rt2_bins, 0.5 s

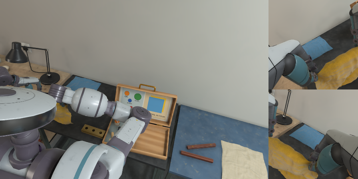R 530 203 220, 2 19 -98, 100 7 4, 0, tips 20 46 154, 30 63 155, 6 63 154. L 544 392 219, 0 -18 -98, -98 20 -4, 0, tips 19 -45 154, 30 -61 155, 6 -62 154. Base. Camera -163 -361 1096, 73 13 -67, 25 -97 8

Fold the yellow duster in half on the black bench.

0 167 125 83 118 129 128 255 128 128 128 128 128 128 128 128 128 166 124 82 138 126 128 255 128 128 128 128 128 128 128 128 128 128 128 128
